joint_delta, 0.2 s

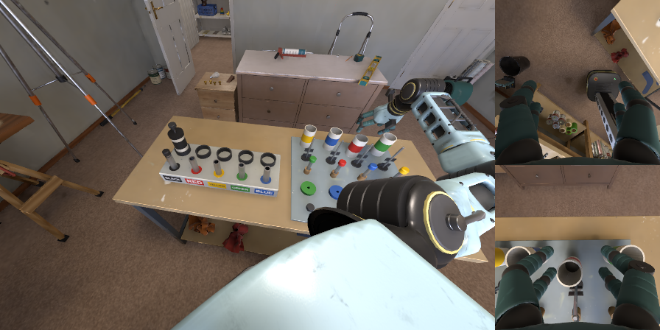R joints 122 120 -107 79 70 -73 95, 261 -769 151, 30 -30 -91, -71 -71 0, 66, tips 19 -41 131, 19 41 131, -19 41 131, -19 -41 131. L joints -16 130 21 98 -52 85 -71, 442 360 324, 0 0 -100, 0 -100 0, 112, tips 19 66 131, 19 -66 131, -19 -66 131, -19 66 131. Torso joints 716. Base. Head -35 52. Camera 113 -45 589, 50 -36 -79, -58 -81 0

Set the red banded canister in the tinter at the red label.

R497509504517497496507501t500500500i500500500m500500500r500500500
